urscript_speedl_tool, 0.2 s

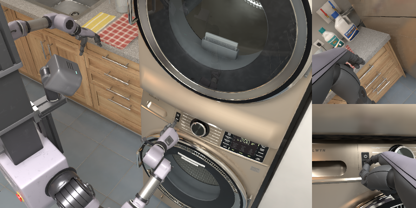R 69 1292 1036, -1 61 79, 77 -50 39, 0, tips 33 78 94, 26 110 121, 5 40 64, -11 38 59, -27 36 54. L -329 1082 1405, 0 100 0, -71 0 -70, 96, tips 15 12 123, 26 -105 124, 5 -106 125, -16 -106 122, -40 -102 103. Base. Camera 2175, 1 73 68, 100 -1 0

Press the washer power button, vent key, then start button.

speedl(in_tool([-0.005, 0.014, 0.021, 0.00, 0.00, 0.00]), a=5) # right
rq_move(255) # right
set_thumb([0.000, 0.000, 0.000]) # right
set_index([0.000, 0.000, 0.000]) # right
set_middle([0.000, 0.000, 0.000]) # right
set_ring([0.000, 0.000, 0.000]) # right
set_little([0.000, 0.000, 0.000]) # right
speedl(in_tool([0.000, 0.000, 0.000, 0.00, 0.00, 0.00]), a=5) # left
rq_move(0) # left
set_thumb([0.000, 0.000, 0.000]) # left
set_index([0.000, 0.000, 0.000]) # left
set_middle([0.000, 0.000, 0.000]) # left
set_ring([0.000, 0.000, 0.000]) # left
set_little([0.000, 0.000, 0.000]) # left
set_base([-0.001, 0.000, 0.00])
